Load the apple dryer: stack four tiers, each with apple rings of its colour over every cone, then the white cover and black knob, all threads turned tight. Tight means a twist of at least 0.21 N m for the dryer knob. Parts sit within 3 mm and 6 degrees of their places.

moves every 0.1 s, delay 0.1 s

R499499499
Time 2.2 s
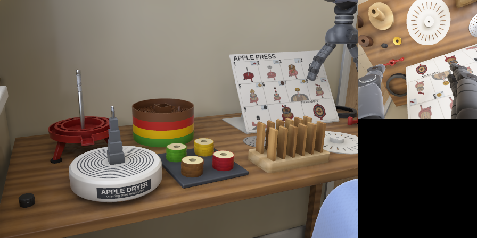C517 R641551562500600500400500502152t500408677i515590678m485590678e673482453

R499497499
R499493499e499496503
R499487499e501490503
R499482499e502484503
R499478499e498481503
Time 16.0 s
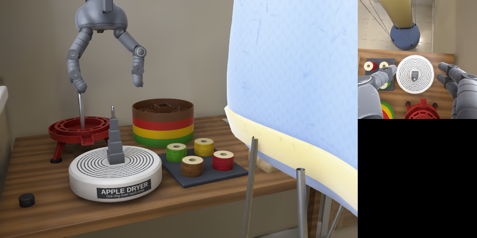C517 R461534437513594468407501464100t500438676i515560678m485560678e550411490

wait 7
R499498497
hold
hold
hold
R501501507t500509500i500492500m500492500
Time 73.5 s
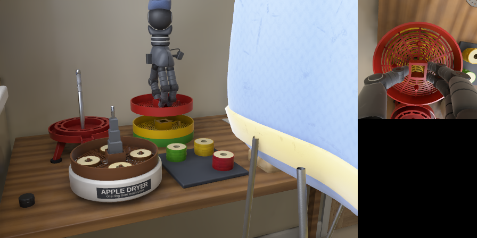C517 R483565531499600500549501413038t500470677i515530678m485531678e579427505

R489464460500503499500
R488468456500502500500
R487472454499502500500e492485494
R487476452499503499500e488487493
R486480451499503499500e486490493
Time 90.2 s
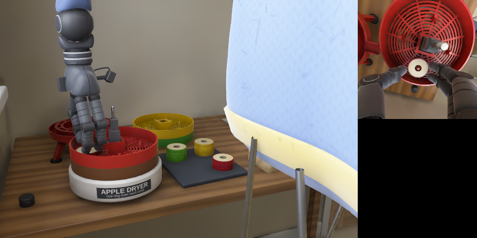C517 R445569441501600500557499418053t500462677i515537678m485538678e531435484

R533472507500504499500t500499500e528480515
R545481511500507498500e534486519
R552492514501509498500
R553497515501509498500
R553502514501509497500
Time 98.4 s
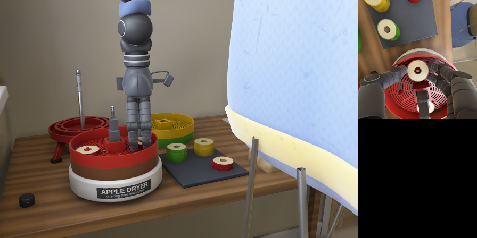C517 R475573452500600500512500401050t500463677i515535678m485536678e558437500

hold
hold
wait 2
R499494499
R499485499
R505475500500502499500m500499500
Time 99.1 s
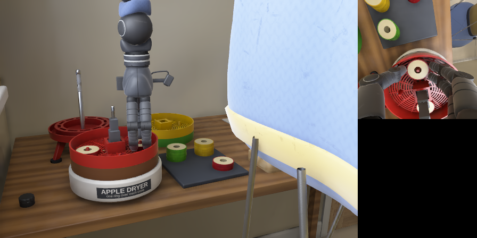C517 R475572452500600500512500401054t500461677i515538678m485538678e559437500

R514468502500506499500
R526471505500513499500t500499500
R539483508500522498500e535492511
R547496510500527497500e540499513
R549505511499528496500
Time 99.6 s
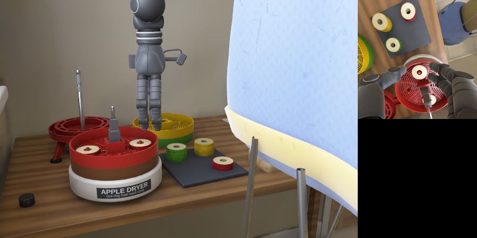C517 R485560455501600500493500400055t500461677i515538678m485538678e570429503

R547512511499528496500
R546517510499528496500
R545522509498528497500
R543525509498528497500e544525509
R540527509498527497500e542522507
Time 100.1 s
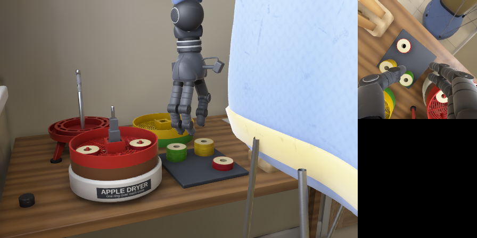C517 R510567461506600495444499417055t500460677i515538678m485538678e593437509

R535527508498524498500
R528523506499518498500
R519517503500510499500
R509509501
R503503500
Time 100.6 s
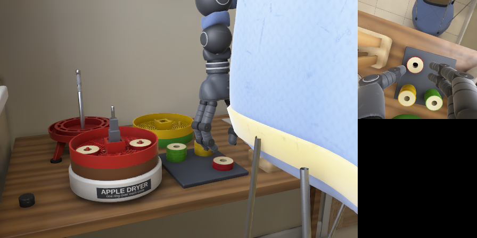C517 R527580465506599490418499443055t500460677i515538678m485538678e610447512

hold
hold
hold
hold
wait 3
R500506499t500496500i500504500m500504500
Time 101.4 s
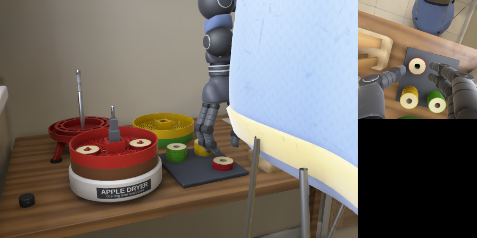C517 R528581465506599490418499443055t500460677i515538678m485538678e612448512

R501513500i500505500m500505500
R501517500499500500500t500496500i500504500
R500517499
R500516498
R500513498e497508501
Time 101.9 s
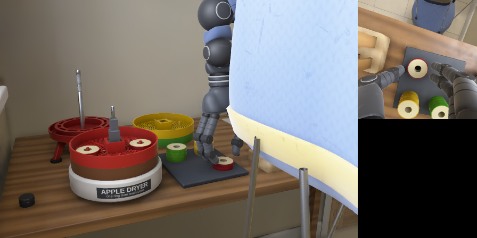C517 R529589465506599489418499443063t500456677i515542678m485542678e611453512

R499507499
hold
hold
hold
Rt500505500i500495500m500495500
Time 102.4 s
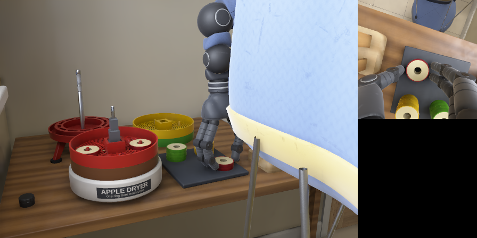C517 R529592465506599489418499443063t500456677i515542678m485542678e610455512

hold
Rt500505500i500495500m500495500
Rt500505500i500495500m500495500
Rt500505500i500495500m500495500
Rt500505500i500495500m500495500
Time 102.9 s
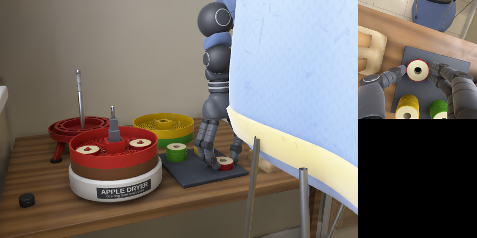C517 R529592465506599489418499443052t500462677i515536678m485536678e610455512

Rt500501500i500499500m500499500
Rt500504499i500497499m500498499
R500494501
R499485503t500506499i500496499m500497499
R493473509t500505499
R483464517501500500500m500497500
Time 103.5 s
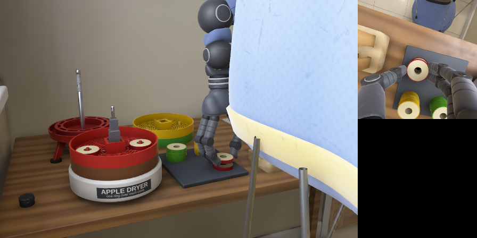C517 R528588466506599489418499443049t500464677i515535678m485535678e611454512

R472461520502501500500e487473499
R462462516502500501500e478473498
R455465510502500501500
R450470505502500501500
R447475501503500501500
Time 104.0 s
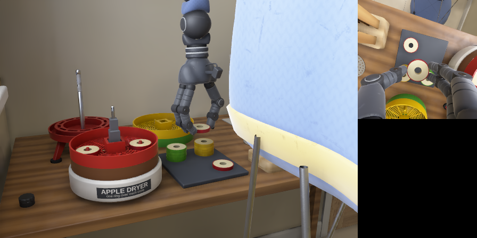C517 R510569475505600492418499443048t500464677i515535678m485535678e603441511

R446480496503500502500e456490492
R444484491503500502500e453492490
R444488488502500502500e451497488
R443493485502500502500e451502487
R444497482503500502500e451503485
